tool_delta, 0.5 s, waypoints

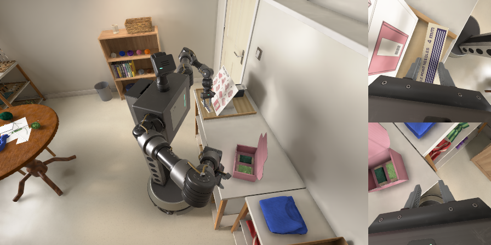R 168 963 449, 43 90 -7, -37 11 -92, 44. L 152 1049 1219, 0 96 -26, -94 -9 -34, 43. Base. Camera 1127, -4 72 69, 100 5 0

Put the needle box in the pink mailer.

R501500501500500500500 L700528530462498503488 B500500500
